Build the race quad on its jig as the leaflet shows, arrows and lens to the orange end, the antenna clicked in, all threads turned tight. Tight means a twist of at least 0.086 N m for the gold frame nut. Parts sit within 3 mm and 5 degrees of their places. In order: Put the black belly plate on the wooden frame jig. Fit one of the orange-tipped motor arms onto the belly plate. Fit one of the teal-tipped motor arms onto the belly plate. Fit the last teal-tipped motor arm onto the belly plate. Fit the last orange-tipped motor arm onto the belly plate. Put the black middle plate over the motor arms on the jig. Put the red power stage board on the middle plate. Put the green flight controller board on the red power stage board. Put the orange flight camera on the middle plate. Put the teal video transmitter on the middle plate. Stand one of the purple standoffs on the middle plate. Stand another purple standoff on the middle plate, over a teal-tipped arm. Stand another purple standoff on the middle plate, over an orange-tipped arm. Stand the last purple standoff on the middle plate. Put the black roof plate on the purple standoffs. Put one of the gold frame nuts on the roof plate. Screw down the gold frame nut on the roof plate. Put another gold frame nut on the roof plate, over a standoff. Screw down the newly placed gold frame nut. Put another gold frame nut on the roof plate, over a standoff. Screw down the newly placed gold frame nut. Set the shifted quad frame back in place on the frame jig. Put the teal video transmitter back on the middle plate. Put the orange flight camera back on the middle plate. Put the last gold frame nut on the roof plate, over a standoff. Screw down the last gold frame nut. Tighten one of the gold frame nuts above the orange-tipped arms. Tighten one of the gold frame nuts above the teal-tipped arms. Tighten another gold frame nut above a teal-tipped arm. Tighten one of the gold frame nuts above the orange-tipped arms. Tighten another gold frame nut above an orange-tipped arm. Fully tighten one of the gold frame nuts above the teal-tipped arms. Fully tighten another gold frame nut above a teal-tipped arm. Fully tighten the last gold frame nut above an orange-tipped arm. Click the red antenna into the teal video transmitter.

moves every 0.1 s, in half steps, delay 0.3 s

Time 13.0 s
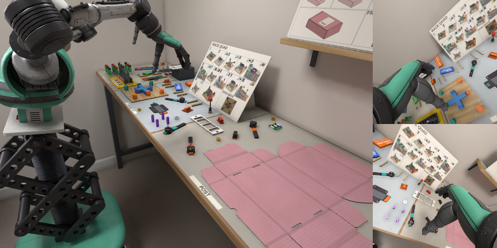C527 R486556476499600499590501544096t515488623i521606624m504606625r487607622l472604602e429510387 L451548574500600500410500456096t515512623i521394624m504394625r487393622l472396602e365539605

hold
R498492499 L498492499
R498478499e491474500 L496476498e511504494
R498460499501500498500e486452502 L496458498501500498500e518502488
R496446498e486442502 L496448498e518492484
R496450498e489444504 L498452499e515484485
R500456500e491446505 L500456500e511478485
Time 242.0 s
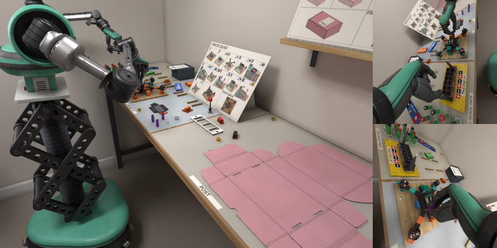C527 R437594569502600502528497596003t515536624i524555625m506554625r490542558l478541553e445568463 L392574635500600500407500537021t515478625i515428626m506457574r490460566l478461560e291528624

R499512502494500499500
R499522502
R500530500498500499500
R499528497
R501518498
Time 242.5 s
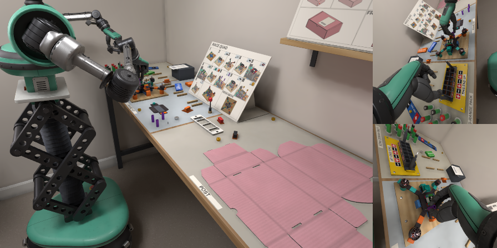C527 R437596569502600500528500596003t515536624i524555625m506554625r490542558l478541553e445568464 L392574635500600500407500537021t515478625i515428626m506457574r490460566l478461560e291528624

R500508500t501505499m500497499
hold
hold
hold
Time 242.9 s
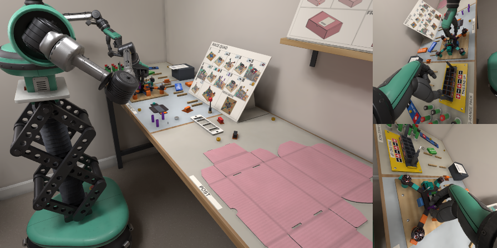C527 R437601569502600499528500596003t515536624i524555625m506554625r490542558l478541553e444570463 L392574635500600500407500537021t515478625i515428626m506457574r490460566l478461560e291528624

hold
Rt500503499i499499500m500498499
Rt499500500i500499500m500499500
Rt500499500i500501500m500501500
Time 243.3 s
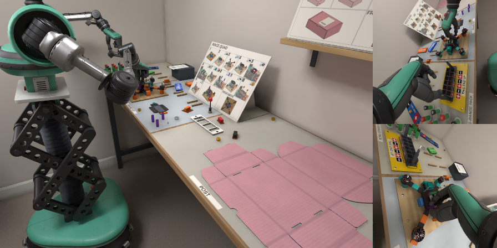C527 R437601569502600499528500596003t515536624i524555625m506554625r490542558l478541553e444570463 L392574635500600500407500537021t515478625i515428626m506457574r490460566l478461560e291528624

Rt500498500i500502500m500502500
Rt500498500i500503500m500503500
Rt500497500i500503500m500503500
Rt500492500i500509500m500511500r500500502l500499502
Rt500493500l500498503
Rr501497504l500499502
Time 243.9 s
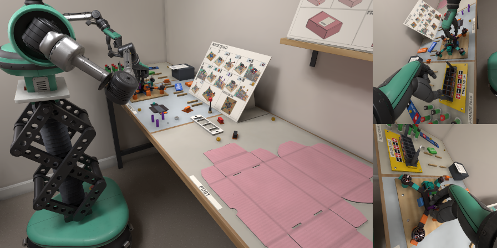C527 R437602569502600499528500596008t515534624i524557625m506556626r490542558l478541553e444570463 L392574635500600500407500537021t515478625i515428626m506457574r490460566l478461560e291528624

Ri500503501r500498504l500500502
Rr500498503l501500502
Rm500501500r500500502
Ri500502500r500500502l500500502
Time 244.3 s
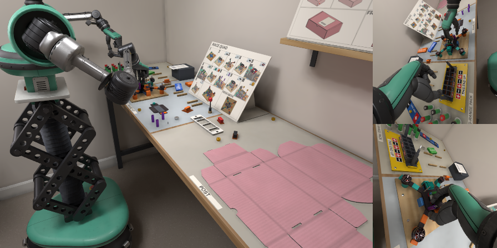C527 R437602569502600499528500596024t515527624i524565625m506566626r490541561l478540555e444570463 L392574635500600500407500537021t515478625i515428626m506457574r490460566l478461560e291528624

Ri500503500l500500502
R500494500
R500486500r500501501
R500466500e513484505
R500444500i500499500l501499501
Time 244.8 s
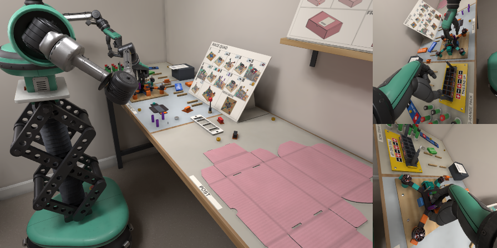C527 R437601569502600499528500596026t515526624i523566625m506567625r490540565l478540558e444570463 L392574635500600500407500537021t515478625i515428626m506457574r490460566l478461560e291528624

R508440477500498500500
R523450442500494500500
R534472409500492500500
R540494390501490503500
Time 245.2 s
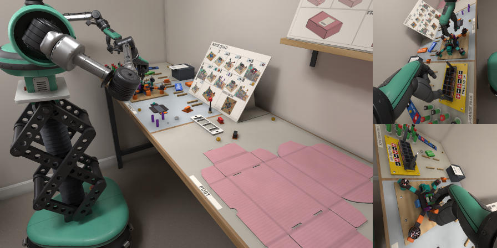C527 R437593568502600499527500596027t515526624i524568625m506567626r490540566l479539559e446567465 L392574635500600500407500537021t515478625i515428626m506457574r490460566l478461560e291528624

R545506381501488503500
R545508381499488502500
R545508381499490502500
R545510381499490502500
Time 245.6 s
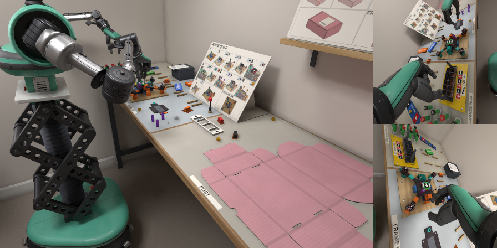C527 R445588549502600500521500598026t515526624i524567625m506567626r490540566l479539560e446562447 L393574635500600500407500537021t515478625i515428626m506457574r490460566l478461560e291528624

R545510381500490500500
R545508381500490500500
R546508382499490502500
R546508382499490502500
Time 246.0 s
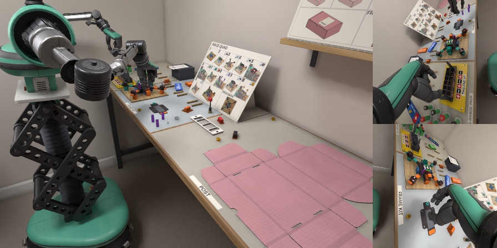C527 R454591523501600500513500599026t515526624i524567625m506567626r490540566l479539560e437548419 L392574635500600500407500537021t515478625i515428626m506457574r490460566l478461560e291528624

R545510383499490502500
R543510387499490502500e460440481
R534522409500490500500e473470487
R521540441
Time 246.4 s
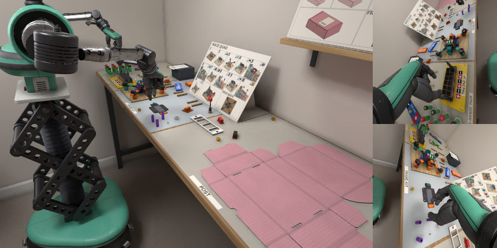C527 R464592498501600500506500600026t515526624i524567625m506567626r490540566l479539560e425526404 L392574635500600500407500537021t515478625i515428626m506457574r490460566l478461560e291528624

R509548471499496502500
R503538490
R501522498
R500508500
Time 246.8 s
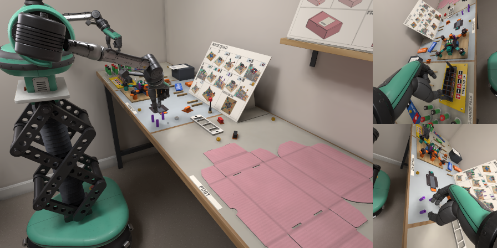C527 R470599481500600500501500600026t515526624i524567625m506567626r490540566l479539560e419518402 L392574635500600500407500537021t515478625i515428626m506457574r490460566l478461560e291528624

hold
hold
hold
R497510501
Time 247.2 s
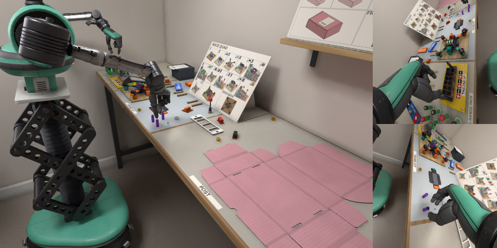C527 R470603480500600500500500600026t515526624i524567625m506567626r490540566l479539560e420520402 L393574635500600500407500537021t515478625i515428626m506457574r490460566l478461560e291528624

R496520500
R496526498
R496528498
R498526499
R500522500
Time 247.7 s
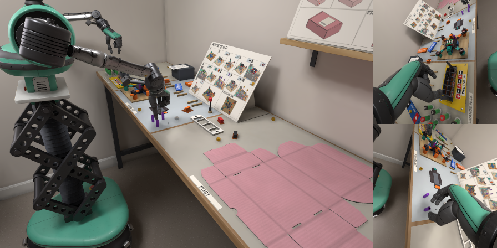C527 R470605480500600500500500600026t515526624i524567625m506567626r490540566l479539560e421521402 L392574635500600500407500537021t515478625i515428626m506457574r490460566l478461560e291528624

R500512500
hold
hold
hold
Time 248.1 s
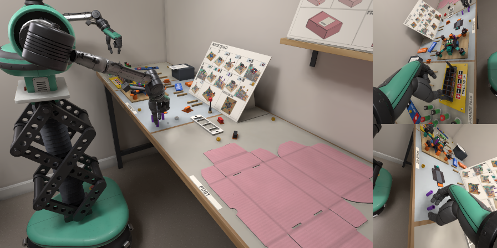C527 R469611480500600500500500600026t515526624i524567625m506567626r490540566l479539560e422523403 L392574635500600500407500537021t515478625i515428626m506457574r490460566l478461560e291528624

hold
Rt500505500i500495500m500495500
hold
Rt500505500i500495500m500494500
Rt500504500i500495500m500494500
Rt500504500i500495500m500494500
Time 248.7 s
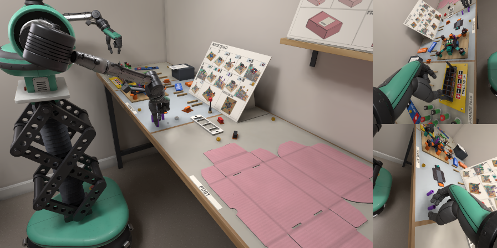C527 R469611480500600500500500600021t515528624i524565625m506565626r490540566l479539560e422523403 L392574635500600500407500537021t515478625i515428626m506457574r490460566l478461560e291528624

Rt500504500i500495500m500494500
Rt500504500i500495500m500494500
Rt500505500i500495500m500494500
Rt500500499i500494500m500499499
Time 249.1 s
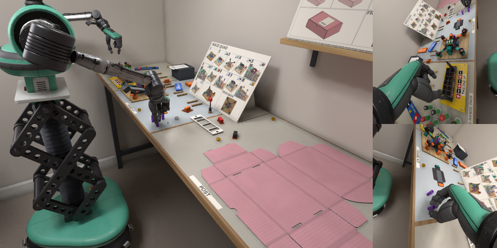C527 R469611480500600500500500600009t515534624i524559626m506557626r490540566l479539560e422523403 L392574635500600500407500537021t515478625i515428626m506457574r490460566l478461560e291528624

Rt500504499i500498499m500497498
Rt501509497i499497498m500495497r500500498l500501498
Rt501508498i499499498m500496498r500500497l500500497
Rr500500497
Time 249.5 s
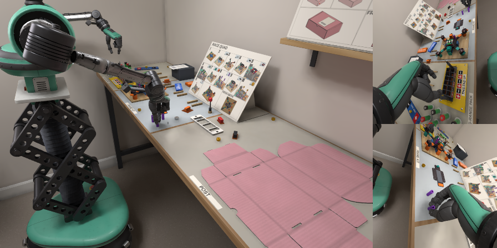C527 R469611480500600500500500600005t515535625i524554626m506555626r490540566l479539560e422523403 L392574635500600500407500537021t515478625i515428626m506457574r490460566l478461560e291528624

R498500499t500506498i499497499r500500497l500500498
Rm500495498r500500497l501501498
Rr500500497l501501498
hold
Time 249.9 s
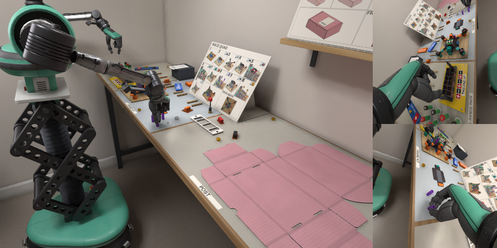C527 R470611480500600500500500600003t515536624i524555625m506555626r490540563l479539557e422523403 L393574635500600500407500537021t515478625i515428626m506457574r490460566l478461560e291528624

R498494499t500507498i499496499r500501498l500500498
R498484499t500508497m499494497r500501498l500500498
R498464504t500508498r500501497l500500498
R493444512i499496498l500501498
